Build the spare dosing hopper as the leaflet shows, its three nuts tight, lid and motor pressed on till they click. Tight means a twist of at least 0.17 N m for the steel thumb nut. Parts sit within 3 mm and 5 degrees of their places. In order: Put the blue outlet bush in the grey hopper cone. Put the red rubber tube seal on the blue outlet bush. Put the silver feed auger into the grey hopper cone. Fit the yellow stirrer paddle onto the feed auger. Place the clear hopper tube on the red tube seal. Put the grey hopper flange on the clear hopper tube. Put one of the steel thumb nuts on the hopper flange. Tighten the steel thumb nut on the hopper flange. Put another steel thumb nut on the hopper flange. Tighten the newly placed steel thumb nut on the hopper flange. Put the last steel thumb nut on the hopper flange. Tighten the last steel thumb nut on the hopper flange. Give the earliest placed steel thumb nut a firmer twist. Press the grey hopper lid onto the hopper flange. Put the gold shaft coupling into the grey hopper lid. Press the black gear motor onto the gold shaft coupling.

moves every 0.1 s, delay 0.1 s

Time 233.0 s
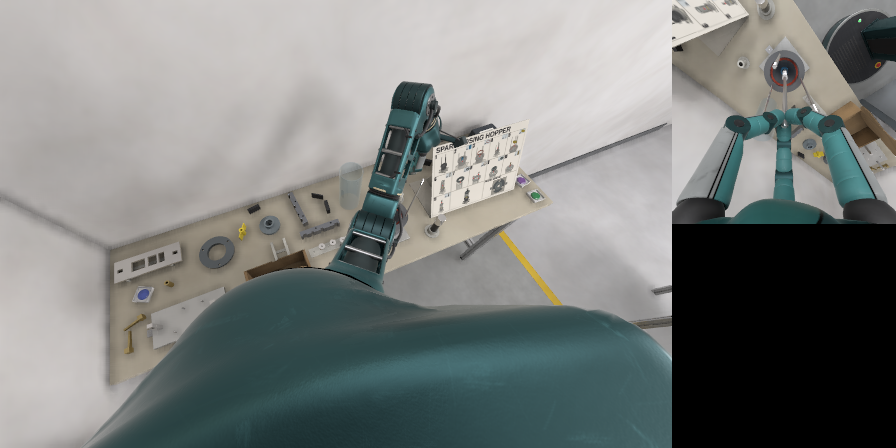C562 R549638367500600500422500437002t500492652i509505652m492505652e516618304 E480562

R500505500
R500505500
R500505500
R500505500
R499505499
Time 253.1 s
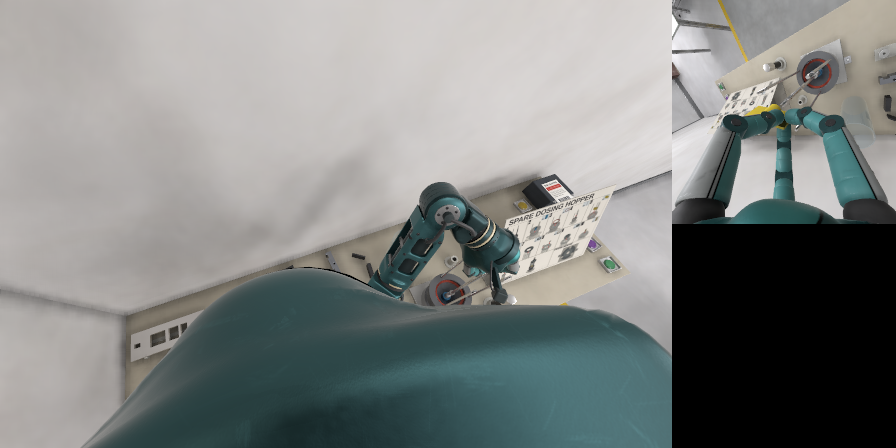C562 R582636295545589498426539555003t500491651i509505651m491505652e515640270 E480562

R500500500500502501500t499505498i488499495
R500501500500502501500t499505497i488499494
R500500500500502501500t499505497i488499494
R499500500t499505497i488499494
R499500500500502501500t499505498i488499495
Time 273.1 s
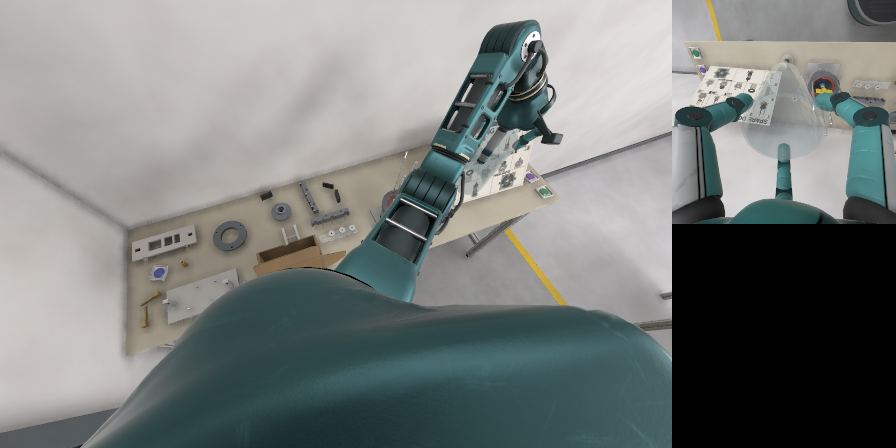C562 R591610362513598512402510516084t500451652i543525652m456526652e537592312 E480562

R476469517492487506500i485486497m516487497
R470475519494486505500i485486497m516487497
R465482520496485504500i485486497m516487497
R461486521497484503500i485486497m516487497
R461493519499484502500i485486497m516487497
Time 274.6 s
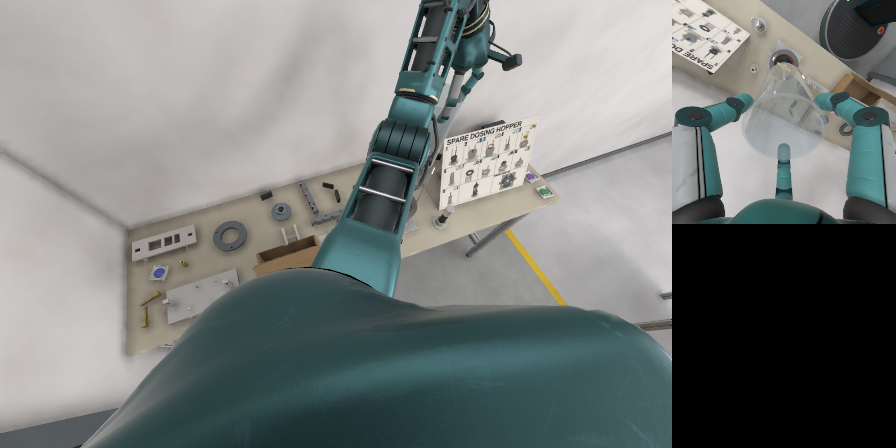C562 R559596378500600500406500465084t500451652i543525652m456526652e524578323 E480562

R500522500i485486497m516487497
R500530500i485486497m516487497
R500535499i485486497m516487497
R500538499i485486497m516487497
R500539500i485486496m516487497
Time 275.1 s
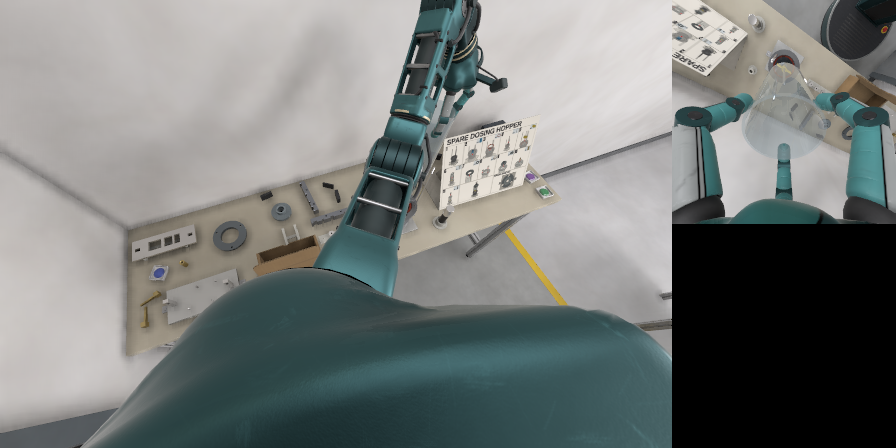C562 R559609378500600500406500465084t500451652i543525652m456526652e523587320 E480562

R500540499i485486496m515487497
R499540499i485486497m515487497
R499540499i486486497m515487497
R500539500i486486497m515487497
R500540500i486486497m515487497
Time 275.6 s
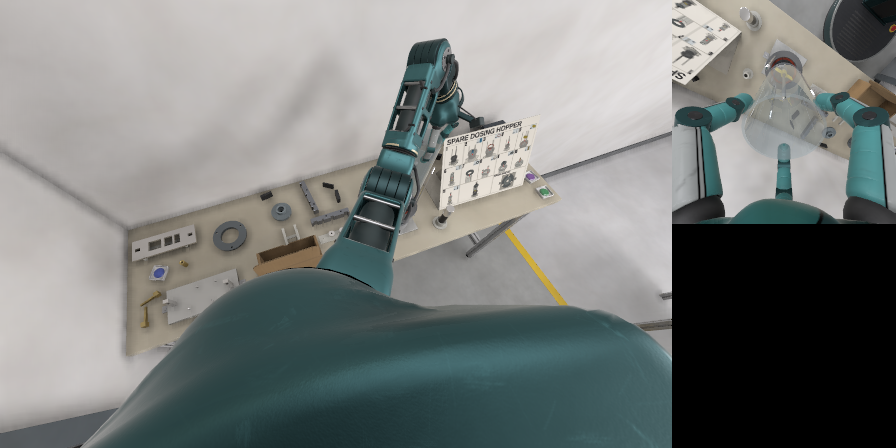C562 R559631378500600500406500465084t500451652i543525652m456526652e521600316 E480562

R500539499i486486497m515487497
R499539499i486486497m515487497
R500534499i486486497m515487497
R500527500i486486497m515487497
R500517500i486486497m515487497
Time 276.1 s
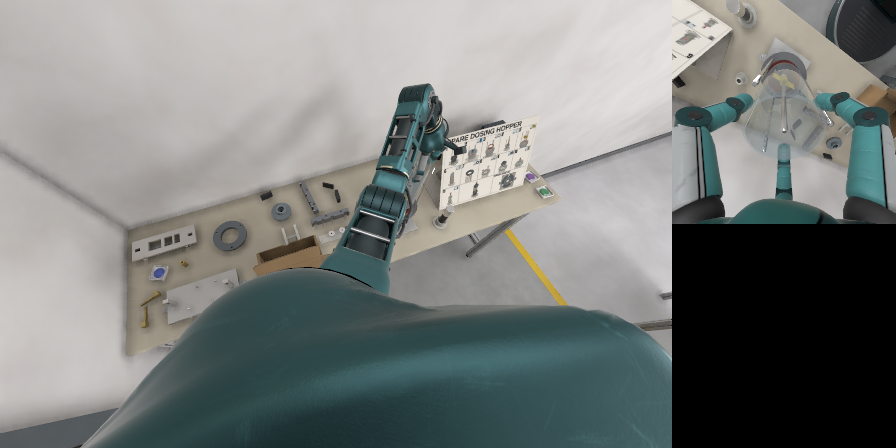C562 R559652378500600500406500465084t500451652i543525652m456526652e520607311 E480562

Ri486486497m515487497
Ri486486497m515487497
Ri486486497m515487497
Ri486486497m515487497
Ri486486497m515487497
R500500500i486486497m515487497
R500501500i486486496m515487497
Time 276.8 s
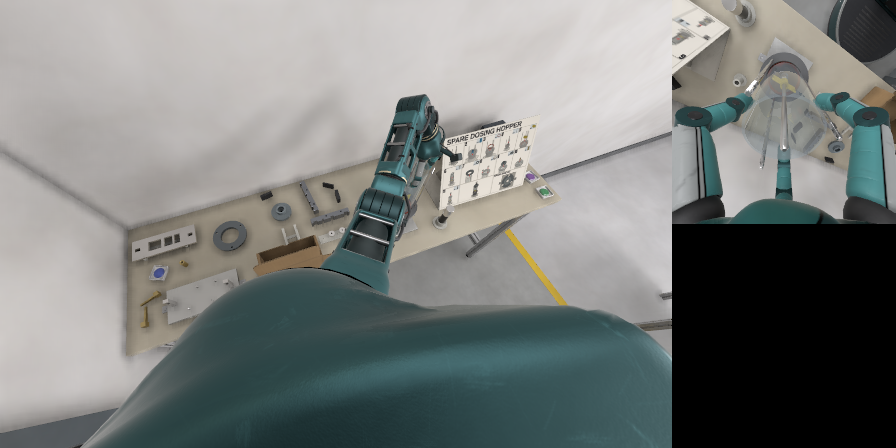C562 R559656378500600500406500465084t500451652i543525652m456526652e520608311 E480562

R500503500t500514498i486486496m515487497
R500504499i486486497m515487497
R500504499i486486497m515487497
R500504500i486485497m515487497
R500504500i486485497m515487497
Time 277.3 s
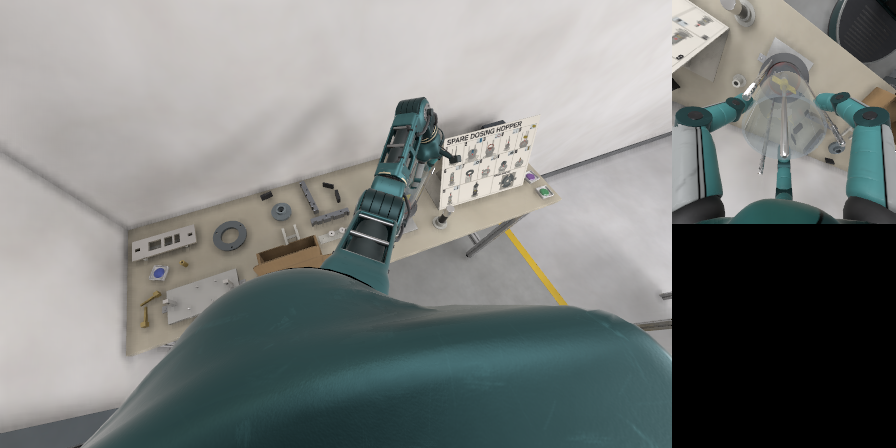C562 R559658378500600500406500465084t500451652i543525652m455526652e519609311 E480562

R500504500i486485497m515487497
R500504499i486485497m515487497
R499504499i486485497m515487497
R499503500i486485497m515487497
R499503500i486485497m515487497
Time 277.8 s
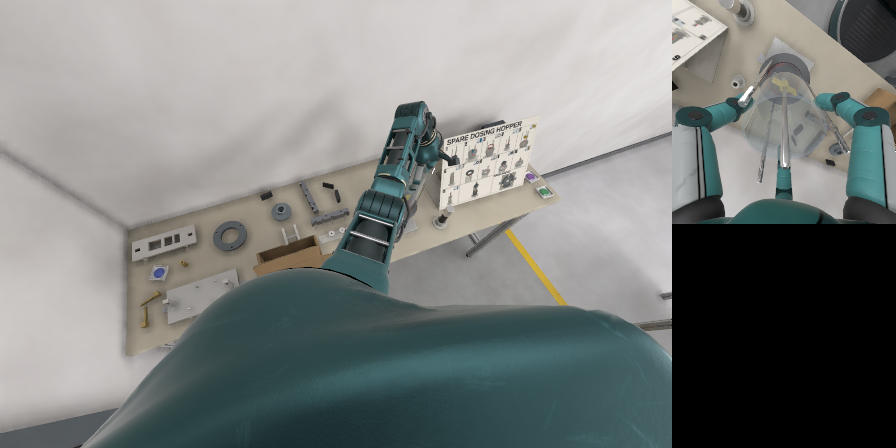C562 R559660378500600500406500465084t500451652i543525652m455526652e519609310 E480562

R500503500i486485497m514487497
Ri486485497m514487497
Ri486485497m514487497
R500500501500500500500i486485497m514487497
Ri486485497m514487497
Ri486485497m514487497
Ri486485497m514487497
Ri486485497m514487497
R500499500i486485497m514487497
Ri486485497m514487497
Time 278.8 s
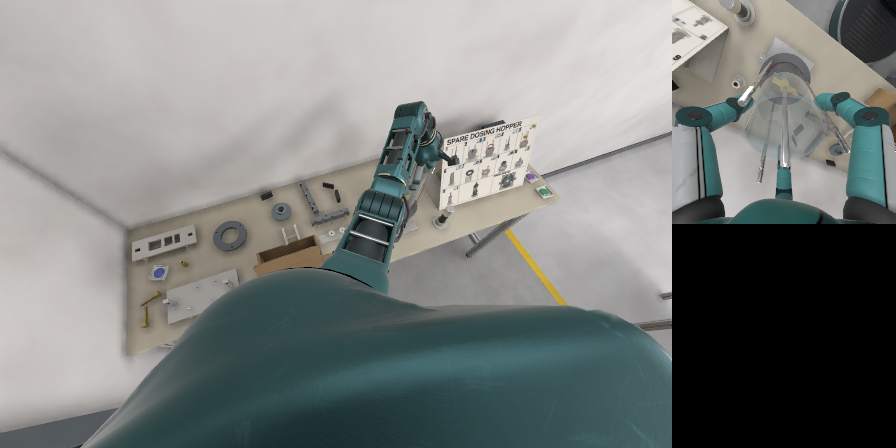C562 R559660378500600500406500465084t500451652i543525652m455526652e519609311 E480562

Ri486485497m514487497
Ri486485497m514487497
R500500500t500510499i490490498m510491499
Rt500503500i497497500m503497500
Rt500499500i501500500m499500500
Rt500499500i501501500m499501500
Rt500498500i501501500m499501500
Rt500498500i502501500m498501500
Rt500493500i505503500m495503500
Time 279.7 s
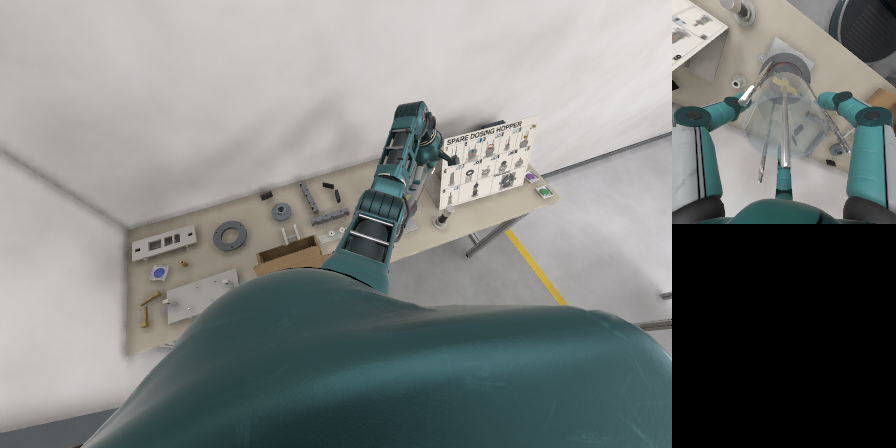C562 R559660378500600500406500465089t500448652i546526652m453527652e519609311 E480562

Rt500491500i507504500m494504500
Rm496502500
Rt500497500i503502500
hold
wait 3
R500490499t500498500i502501500m498501500
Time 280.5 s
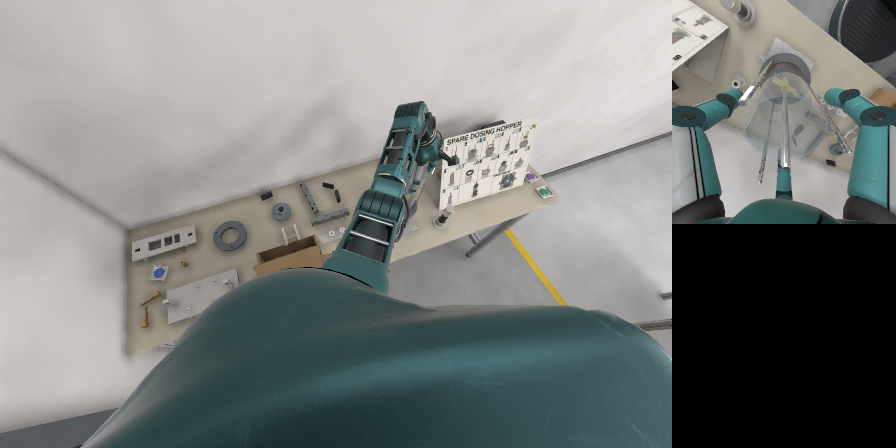C562 R559660378500600500406500465104t500440652i552530652m448530652e519609311 E480562

R499478499t500492500i507504500m493504500
R499467499t500487500i511506500m488507500
R499461498t500483500i514508500m486508500
R497461489500496500500i513508500m486508500
R494464477501491500500t500491500
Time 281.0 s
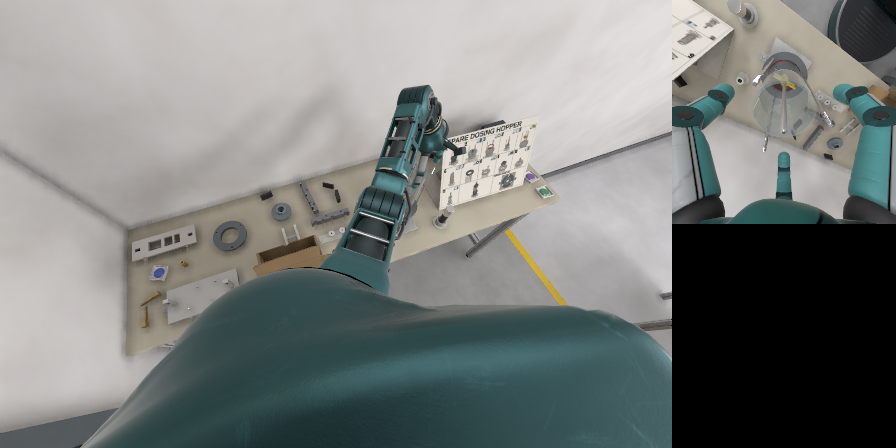C562 R559648378500600501406501465131t500426653i563537652m437537653e520607312 E480562

R490473463501488501500t500494500
R487480453501486501500t500498500
R486484449501485500500
R486487450500486499500
R481498455497489499500
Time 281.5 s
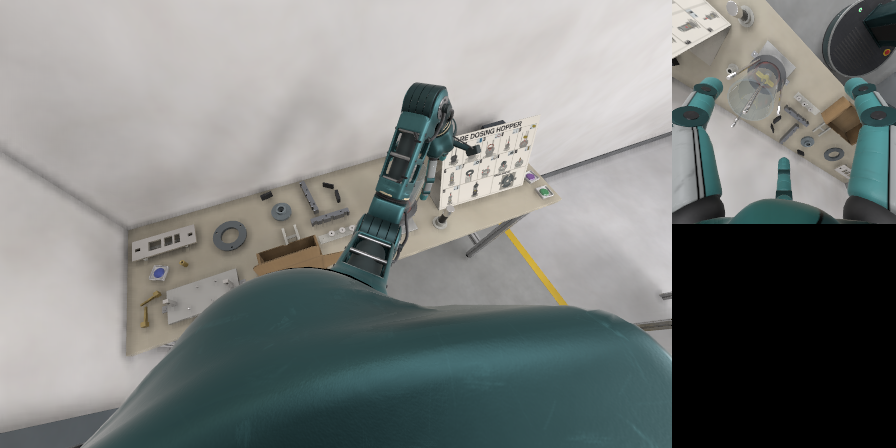C562 R554634359501600504416503446148t500417653i572542652m427542652e519620301 E480562

R476510462496492498500
R476515474496496498500
R481514484
R490509493498500500500
hold
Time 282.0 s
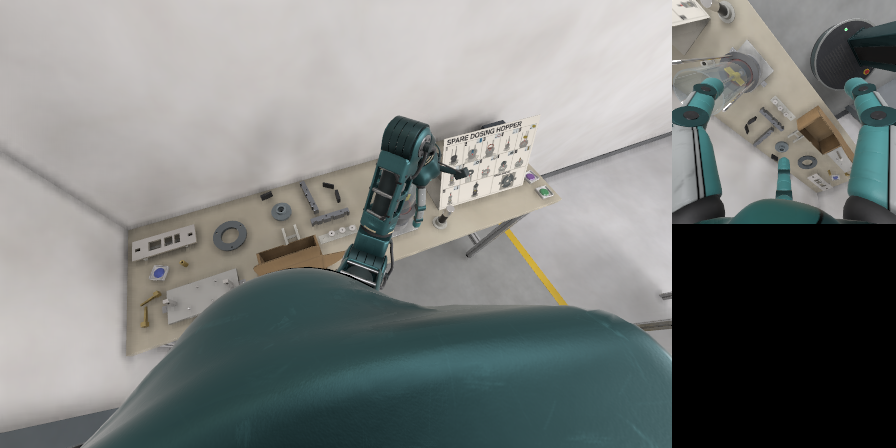C562 R543637342504600501423503436148t500417653i572542652m427542652e513630291 E480562

hold
R500500500
hold
B503500506
B509500518
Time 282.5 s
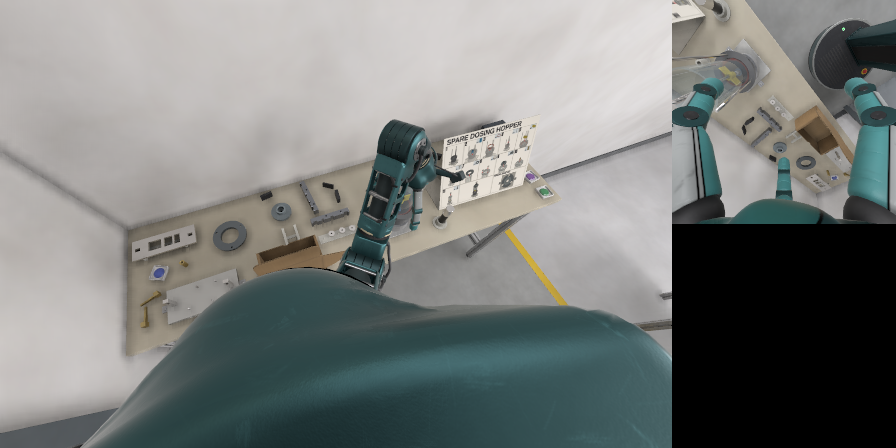C562 R542638341504600500423503436148t500417653i572542652m427542652e512631290 E480562

B516500532
R498501503 B522501544
B527501555
R497501503 B532502563
B535502570
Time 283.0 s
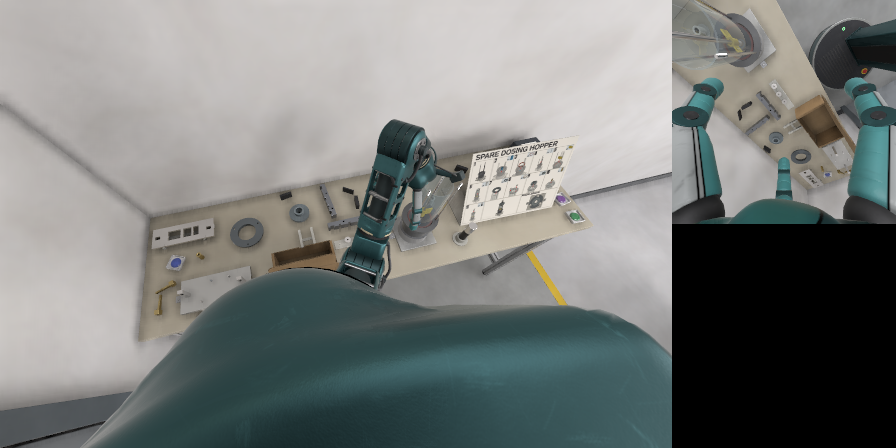C562 R542638341503600500423502436148t500417653i572542652m427542653e511631290 E480562

B538503575
B539503577
B539503578
B538503575
B536503572
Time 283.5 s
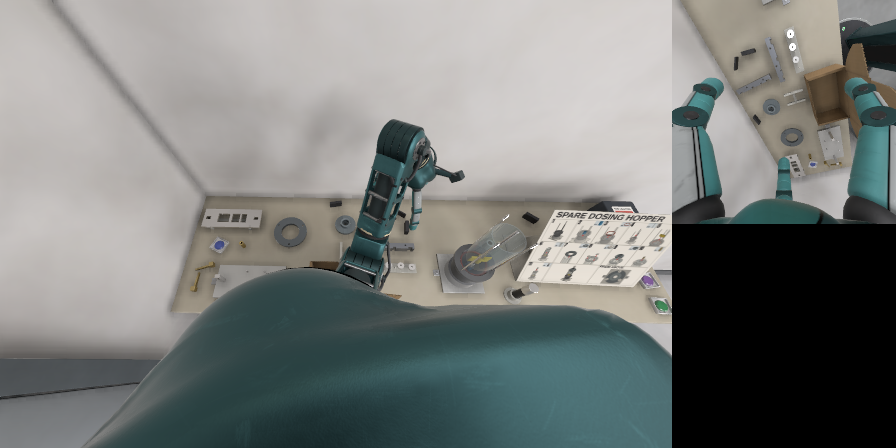C562 R542638341503600500423502436148t500417653i572542652m427542653e511631290 E480562

B533502565
B529502556
B524501546
B518501535
R502499498 B512501523
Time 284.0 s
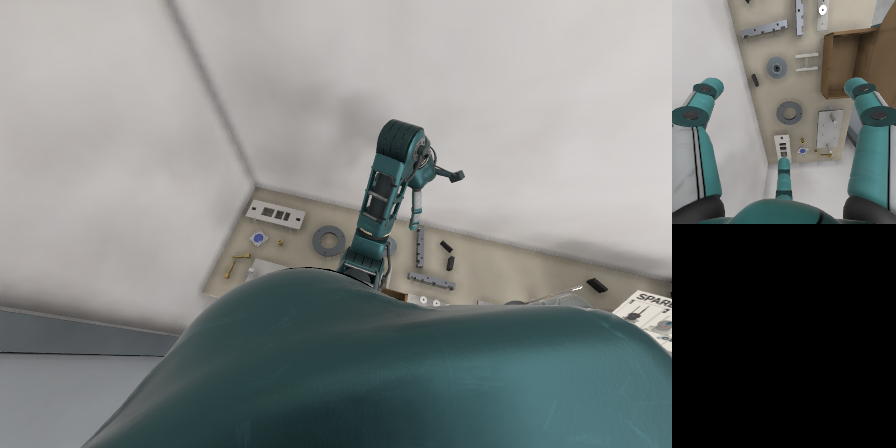C562 R542638341504600499423503436148t500417653i572542652m427542653e512631290 E480562

B506501511
B504500497
B507500483
R501500499 B514500470
R501501502 B521500457
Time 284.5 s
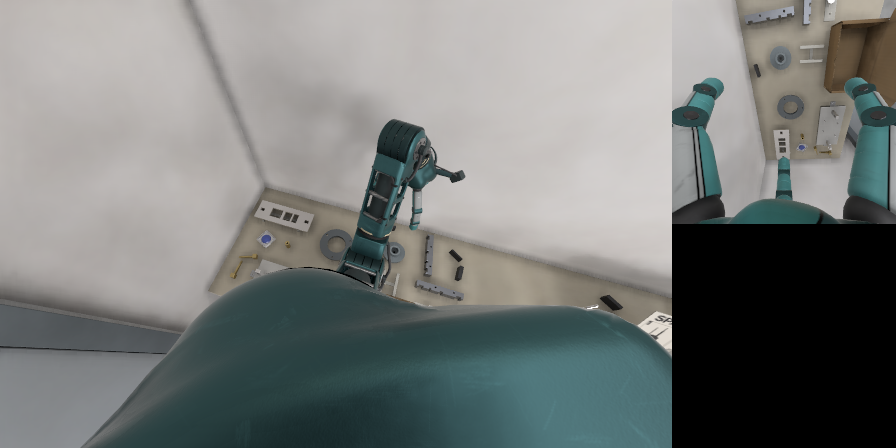C562 R542637341504600500423503436148t500417653i572542652m427542653e512631291 E480562

B527499445
R500501503 B532498434
B536498427
B538498423
B539497420
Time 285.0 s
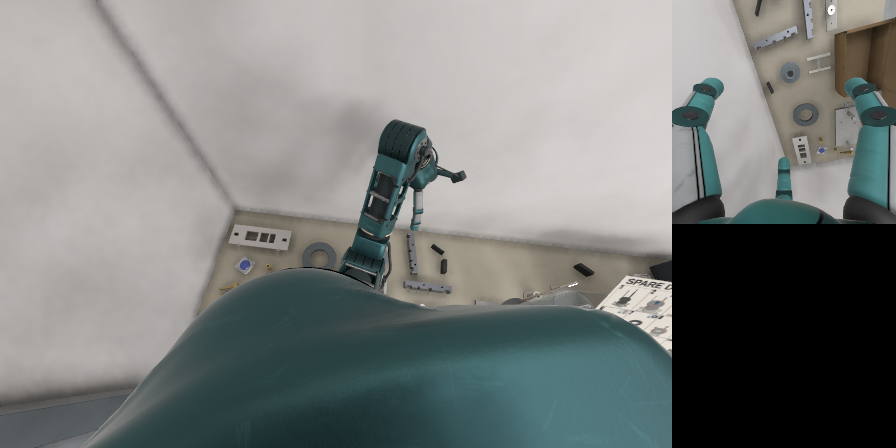C562 R543638341504600500423503436148t500417653i572542652m427542653e513631290 E480562

R501500500 B539497418
B538497422
B536497427
B533498433
B529498443
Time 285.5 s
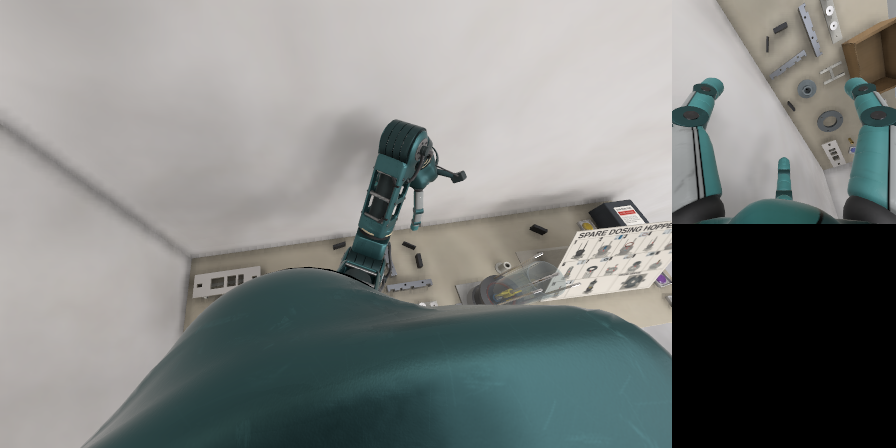C562 R543638341504600500423502436148t500417653i572542652m427542653e513631290 E480562

B524498453
R500500499 B517499465
R499500499 B510499480
hold
R499499498
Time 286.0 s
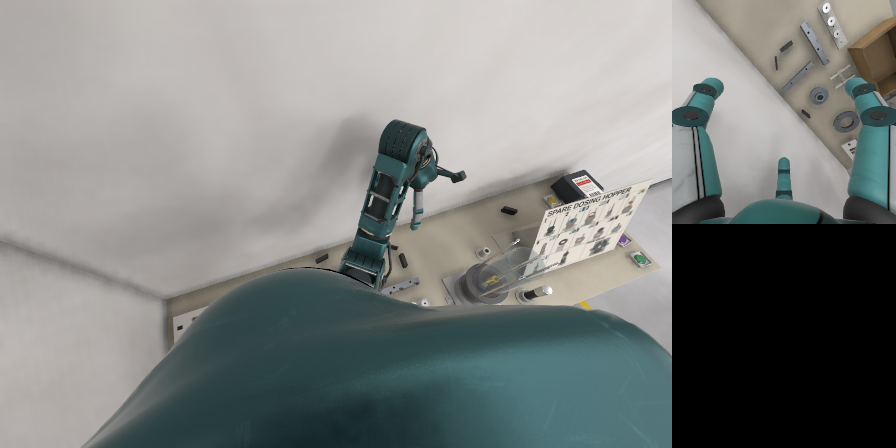C562 R543638341503600499423502436148t500417653i572542652m427542653e512631289 E480562

R499499498
hold
hold
hold
hold
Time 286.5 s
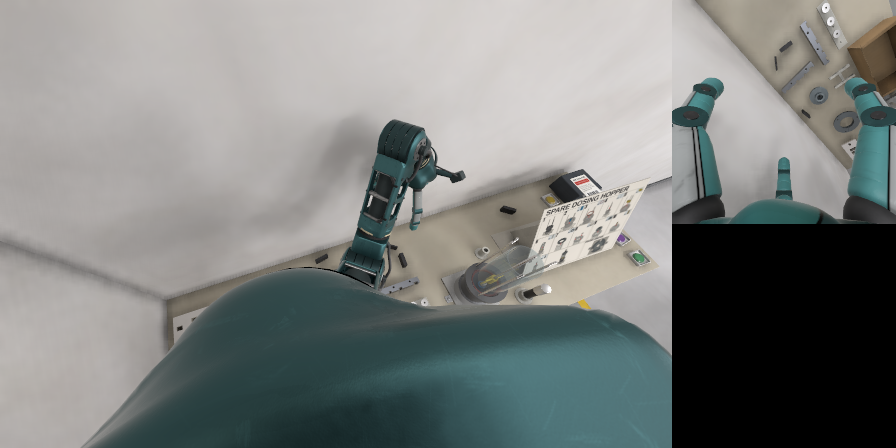C562 R542638341504600500423503436148t500417653i572542652m427542653e512631290 E480562

hold
R499501498 B500500500
R492507496499501500500
R482515493499503500500
R472524490498504499500
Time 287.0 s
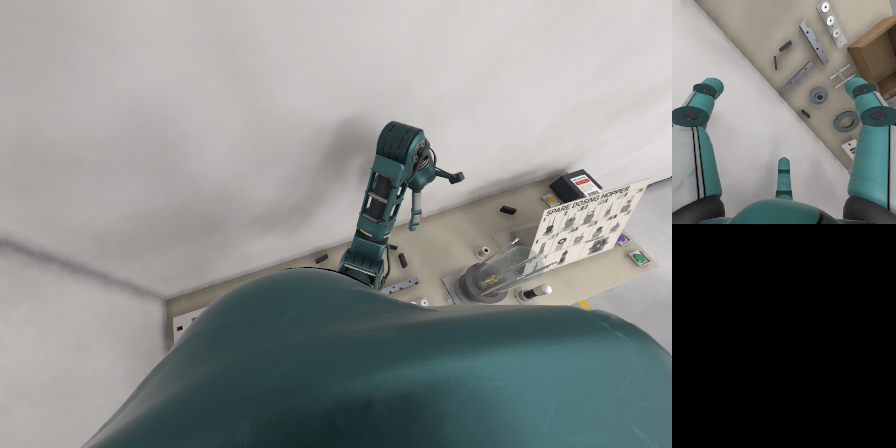C562 R541639340503600499422502437148t500417653i572542652m427542653e511632289 E480562

R466530487497505499500
R463533484497505499500
R463534483498505499500
R463533483498505500500
R463533483497505500500
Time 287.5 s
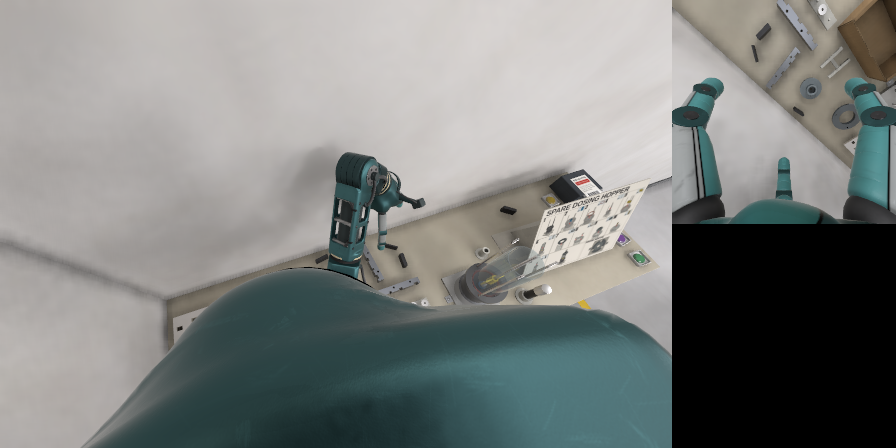C562 R524654333505600495417501444148t500417653i572542652m427542653e500640276 E480562

R463534483497505500500
R463534483498505500500
R463534482498505500500
R463533481498504500500
R464533480499504500500
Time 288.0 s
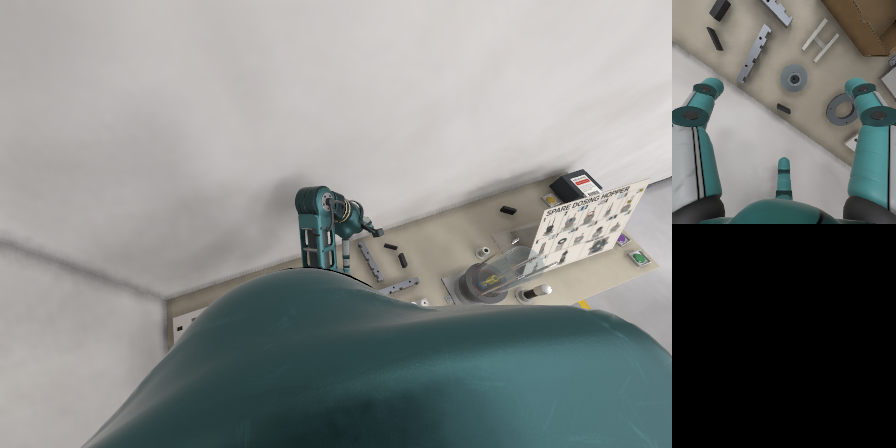C562 R504672324505599490412500452148t500417653i572542652m427542652e493645262 E480562

R464533480500504500500
R464533479500504500500
R464532479500504500500
R465532478501503501500
R465532477501503501500
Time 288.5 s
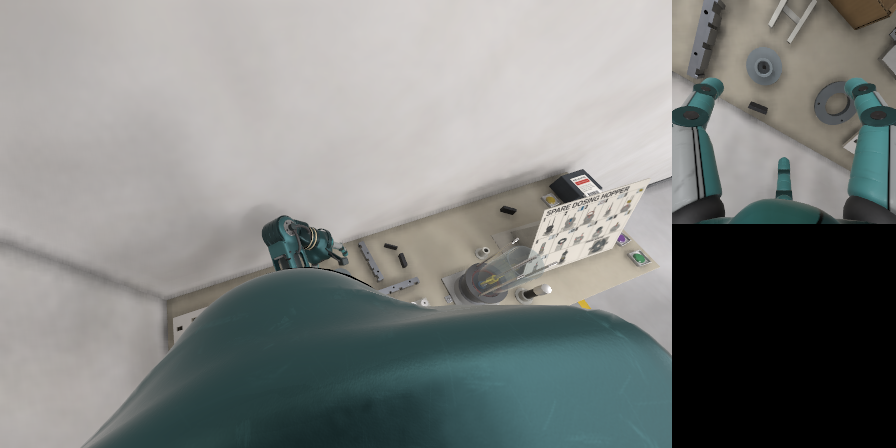C562 R485690313506599490409501458148t500417653i572542652m427542653e491646252 E480562

R466532476502503502500
R466532475502503502500
R467532474503503502500
R467531474503503502500
R469530474504503502500
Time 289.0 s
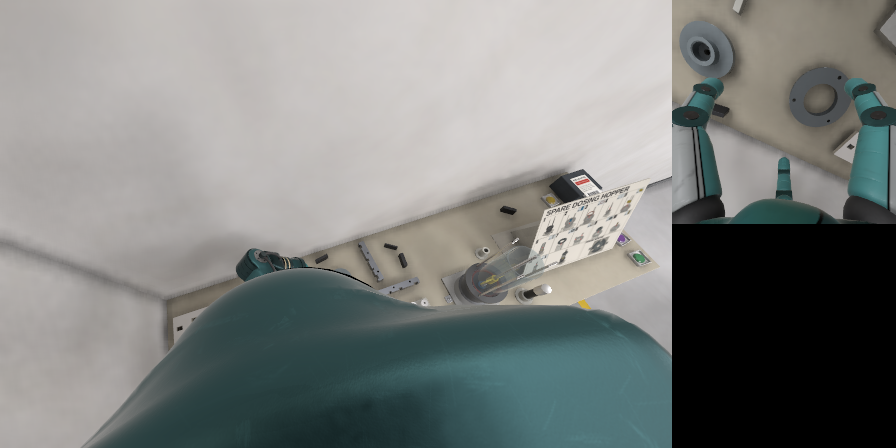C562 R467707300505600493407502463148t500417653i572542652m427542653e492646248 E480562

R472528474504503503500
R479523478503502503500
R487517484502501503500
R493509492
hold
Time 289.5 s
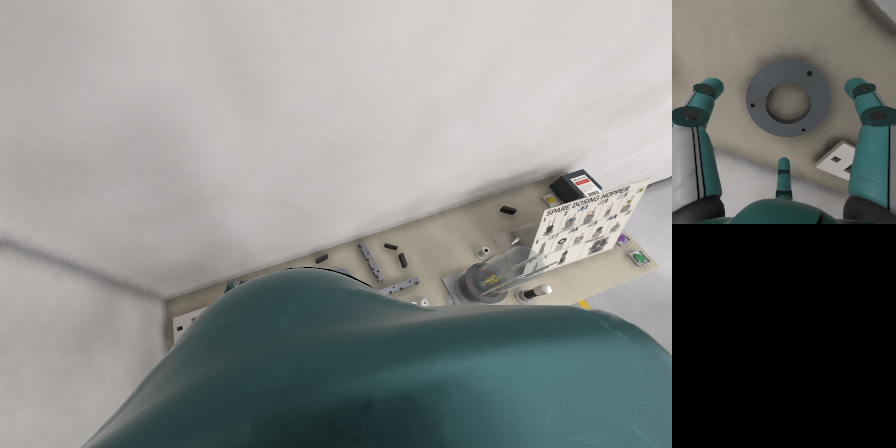C562 R455720288501600500406501467148t500417653i572542652m427542653e491646247 E480562

hold
R500499501500500501500
hold
R500500500
R500502500
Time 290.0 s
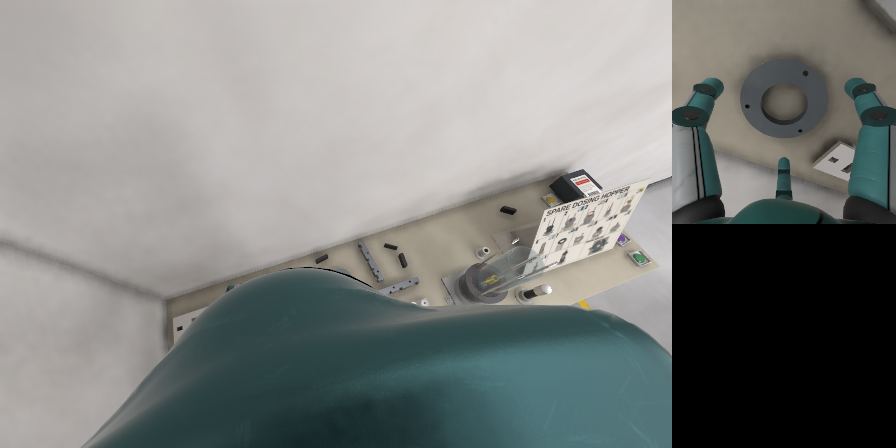C562 R454721287500600500406500467148t500417653i572542652m427542653e491646246 E480562

R499511500
R499521500
R500525500
R500522500
R500513500
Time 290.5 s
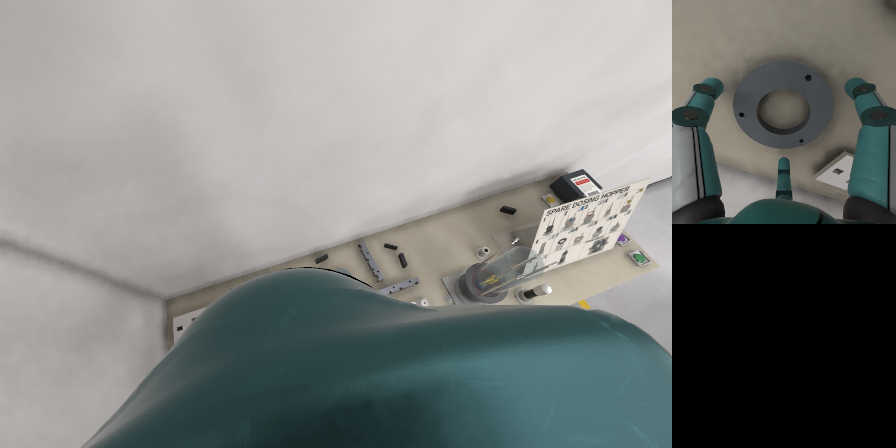C562 R454729287500600500406500467148t500417653i572542652m427542653e489646248 E480562

hold
hold
hold
Rt500505500i495497500m504498500
hold
Rt500504500i496498500m504498500
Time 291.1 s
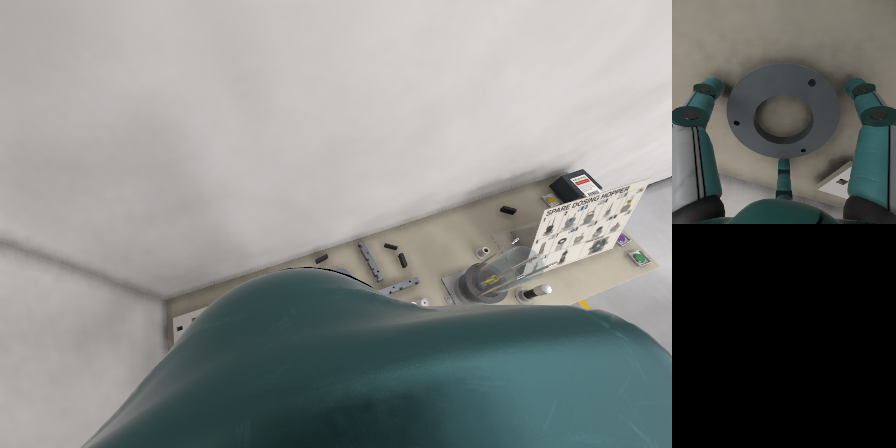C562 R454732287500600500406500467147t500418653i570541653m429541653e487646249 E480562

Rt500503500i496498500m504498500
Ri496498500m504498500
Rt500502500i496498500m504498500
Rt500503500i496498500m503498500
Ri496498500m500500499
Rt500503500i501500500m499501500
Rt500501500i496498501m504498501
Rt500507501i489493501m512493502
Rt500512502i481489502m519489503
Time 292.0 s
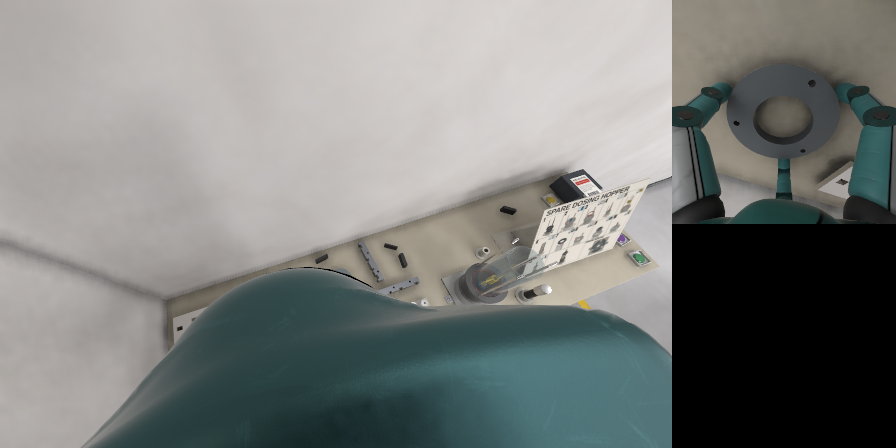C562 R454732287500600500406500467129t500427653i562536653m436537653e487646249 E480562

Rt500514502i480489501m520489502
hold
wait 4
R501488502
R504476504499500499500
R514469513497503499500
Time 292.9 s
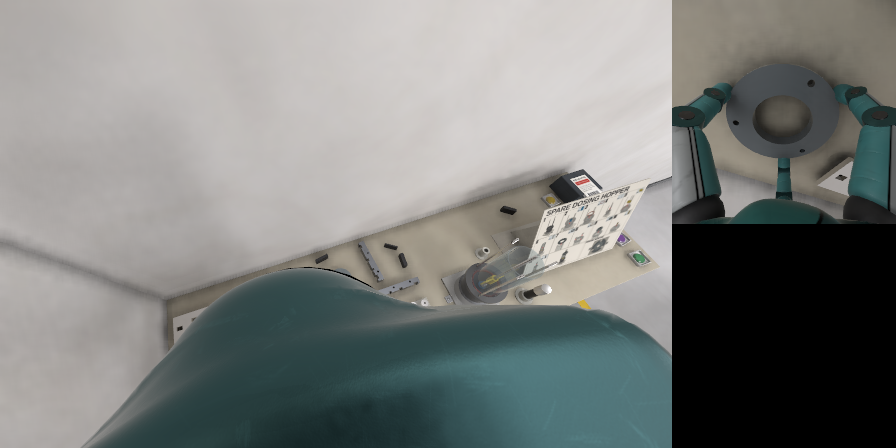C562 R454728288500600500406500467126t500428653i560535653m437536653e488646248 E480562

R525468521496506498500
R535469525496507497500
R540472526496507497500
R545475525496507497500
R547477523496508497500
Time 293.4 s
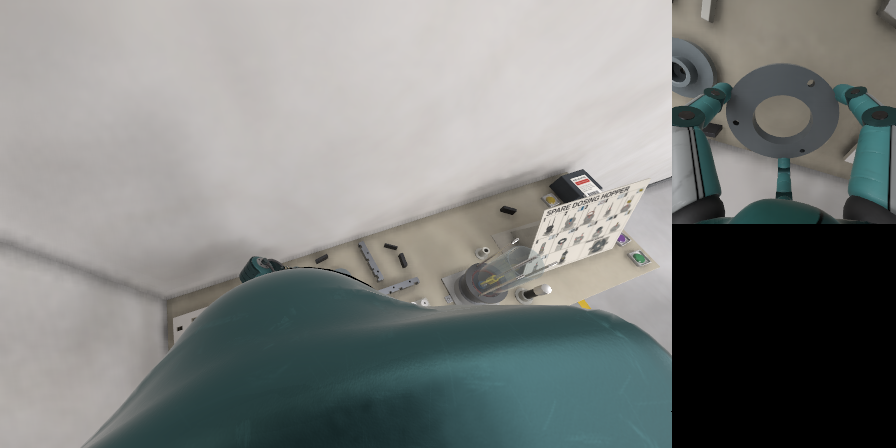C562 R470713299503600492403501477126t500428653i560535653m437536653e492646247 E480562

R548478521497508497500
R549479520497508497500
R550479518498508497500
R550477516498509497500i482488501m518489502
R550476515498509497500i482488501m518489502
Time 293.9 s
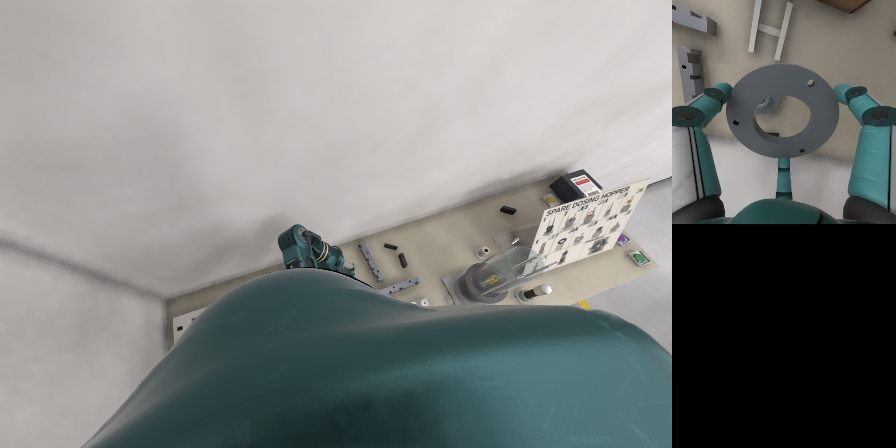C562 R496701309505599486400504492126t500428653i560535653m437536653e493646251 E480562

R550476514499509497500i482488501m518488502
R550476513499509496500i482488501m518488502
R550475512499509497500i482488501m518488502
R550474512499509497500i482488501m518488502
R550474510499508497500i482488501m518488502
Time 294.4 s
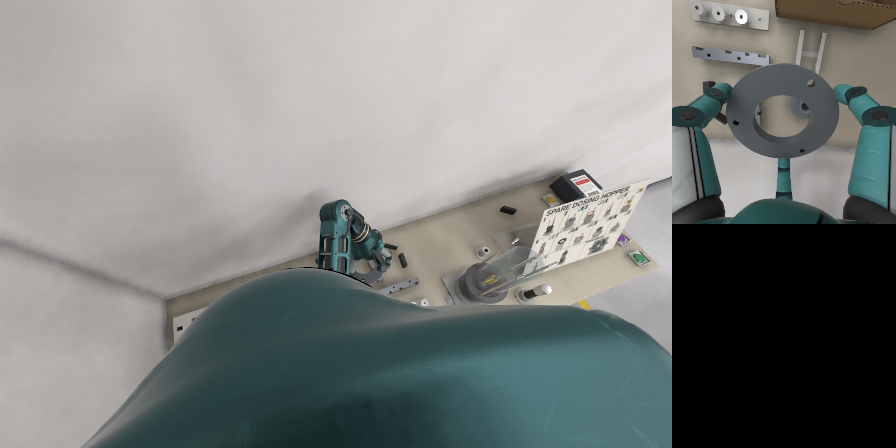C562 R523688315505598482401507509126t500428653i560535653m437536653e496645261 E480562

R550473509499508497500i482488501m518488502
R550472508499508497500i482488501m518488502
R549472506499509497500i482488501m518488502
R549471505500509497500i482488501m518488502
R548470504500508497500i482488501m518488502
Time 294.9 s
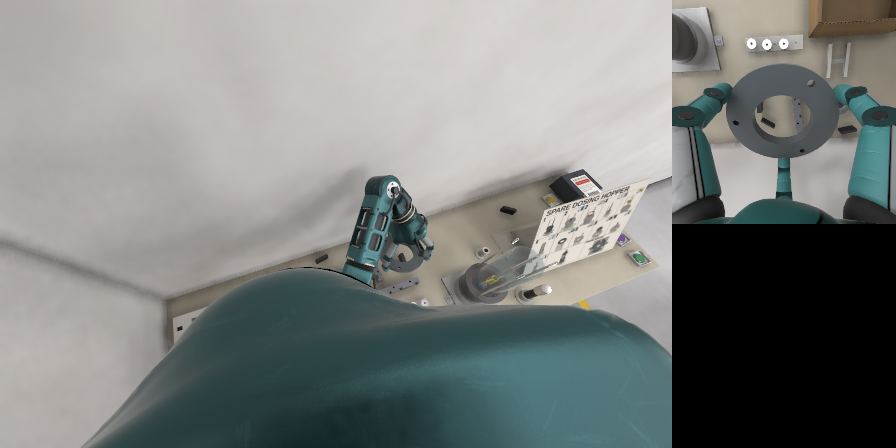C562 R549674319506598479404511525126t500428653i560535653m437536653e505640275 E480562

R548468504500508497500i482487501m518488502
R546467503500508497500i482487501m518488502
R546466501500508497500i482487501m518488502
R545466499501508497500i482487501m518488502
R545466497502508498500i482487501m518488502
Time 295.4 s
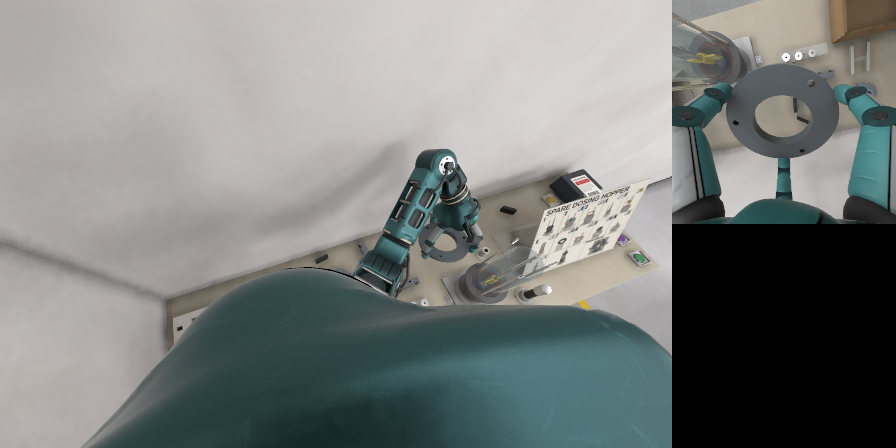C562 R574657320507597478409515539126t500428653i560535653m437536653e520630287 E480562

R545467494503508498500i483487501m518488502
R546467490504508499500i483487501m518488502
R546469486505508500500i483487502m518488502
R547472482507509501500i483487502m518488502
R548479478509509501500i483487501m518488502
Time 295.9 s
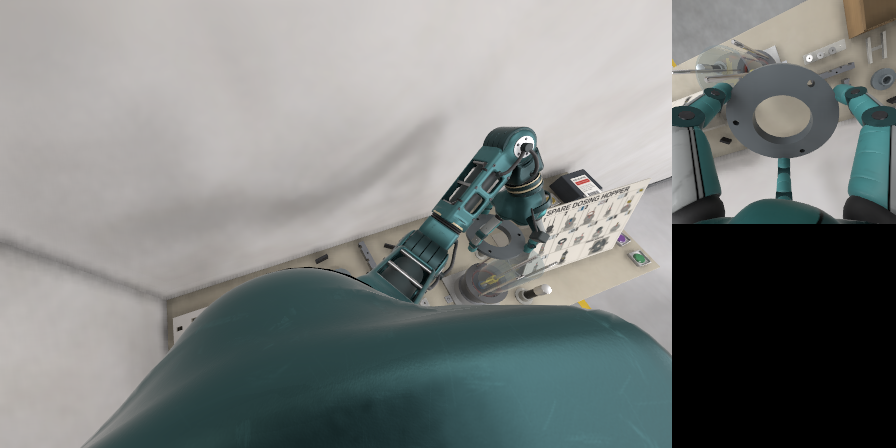C562 R598640315505599484416513553126t500428653i560535653m437536653e538617292 E480562

R547486476510508501500i483487501m518488502
R541500478509507502500i483487501m518488502
R533512482508506502500i483487501m518488502
R519521490i483487501m518488502
R506522498i483487501m518488502
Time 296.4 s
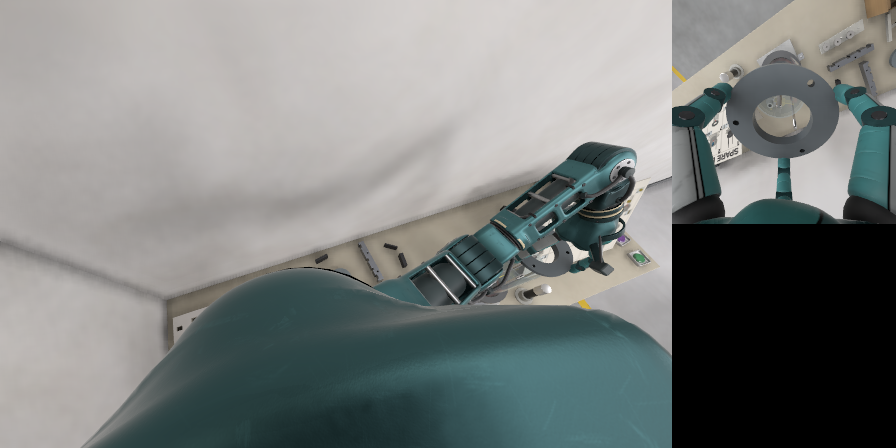C562 R619639305499600499424500565126t500428653i560535653m437536653e554607285 E480562

R499515501i483487501m518488502
R498505501i483487501m518487502
Ri483486501m517487502
Ri483486501m517487502
R500500499501500500500i483486501m517487502
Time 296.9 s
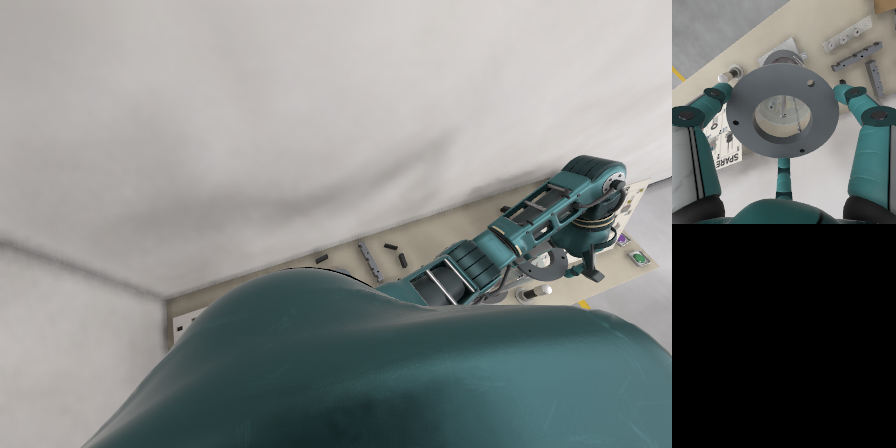C562 R620645305500600499424501565126t500428653i560535653m437536653e554609283 E480562

R499500497i483486501m517487502
R498499495501501500500i483486501m517487502
Ri483486501m517487502
Ri483486501m517487502
Ri483486501m517487502
